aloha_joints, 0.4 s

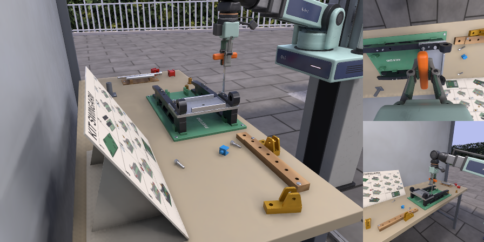R joints -15 102 38 38 0 -101 -162, 561 135 1018, 2 0 -100, 5 100 1, 16. Torso joints 642. Base. Camera 1010 989 1237, -28 -86 -43, -95 32 -3
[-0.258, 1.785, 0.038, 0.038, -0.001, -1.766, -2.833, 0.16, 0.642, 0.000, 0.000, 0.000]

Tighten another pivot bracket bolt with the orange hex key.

[-0.270, 1.779, 0.040, 0.040, -0.019, -1.770, -1.958, 0.00, 0.641, 0.000, 0.000, 0.000]
